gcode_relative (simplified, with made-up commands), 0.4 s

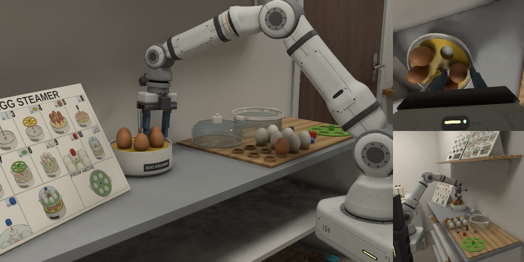R 463 -474 95, 9 3 -100, -96 -25 -9, 54. Base. Camera 998 974 477, -41 -88 -24, -91 42 0

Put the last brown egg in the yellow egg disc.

G91 G1 X-8.7 Y2.6 Z39.0 A-0.2 B0.1 C2.0 S54.5
